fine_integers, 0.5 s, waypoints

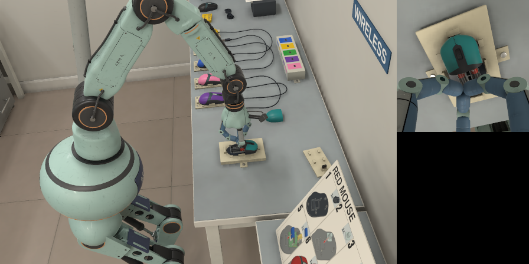R 385 25 44, 0 0 -100, -78 -62 0, 2, tips 0 -9 130, 9 4 130, -7 5 130. Camera 288 -1112 1083, -2 76 -65, 99 -7 -11
38546,2517,4445,-28243,13658,-20,215,0,-911,13015,860,440,13021,-702,470,13003

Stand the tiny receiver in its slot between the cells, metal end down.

44204,-663,6655,-31359,-99,1,2083,0,-1811,13215,1618,958,13280,-1564,951,13258
